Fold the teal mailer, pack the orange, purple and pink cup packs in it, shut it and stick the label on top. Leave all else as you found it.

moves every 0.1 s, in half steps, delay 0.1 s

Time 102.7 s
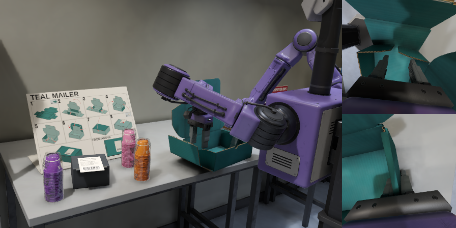C515 R579633604481596520575501567016e636510587 L535617566502600498436503577056e503541492

R496500505
R498498505 L501500502
hold
R497498504 L500500500
R496498502503500501503 L499500498500500500526
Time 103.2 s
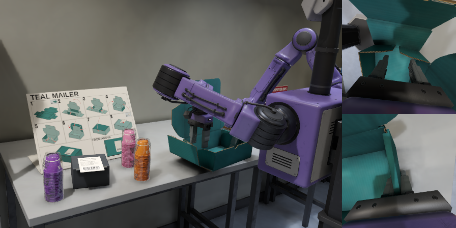C515 R579632605480595522575501566015e634509585 L535616566502600498436503577056e503541492

R497494504506500504500 L500490487501498502500
R496486506510500506500 L499474467504494503496
R498486505510500506500 L504478419504494503500
R498490501506500504482 L509496368
L516532373
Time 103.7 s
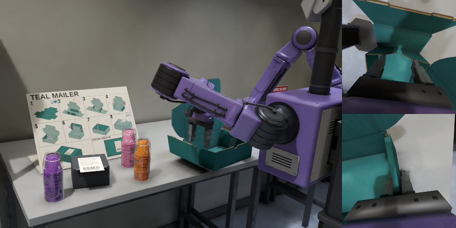C515 R578631606477594526575500566018e632507578 L535613561501600500434500575070e502539486

L519562423
L533564490
L550542533
L563516549498500501500
L566504545500500500488
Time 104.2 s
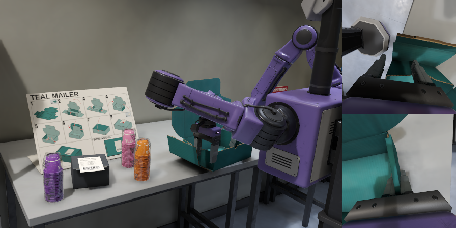C515 R578630606477593527575500566013e631506577 L541623547501600500434500575070e499543479

R500500500 L564500533
R498504501 L558500522502500499475
L548500511
L536500504500500500466
L521500498
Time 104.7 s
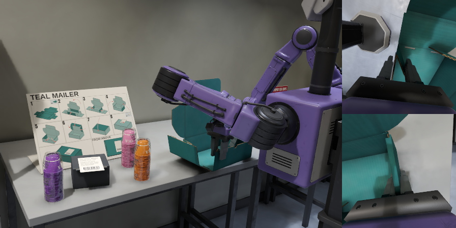C515 R578630606477593527575499566013e631507578 L555623554500600500434500575034e503542493

hold
R497504499
L503500501499502498513
L499480503
L492452502500504500500
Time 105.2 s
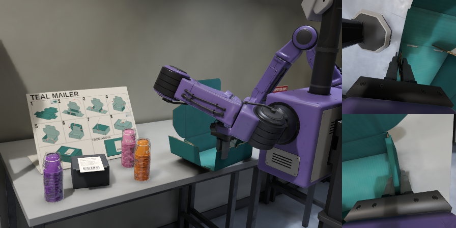C515 R579630606476593527574500567013e631506577 L558623554500600500433500574026e504542495

L479428502504520503500
L467422497505544506500
L437426492508574512500
L404432488509598518494
L377440484509612522500
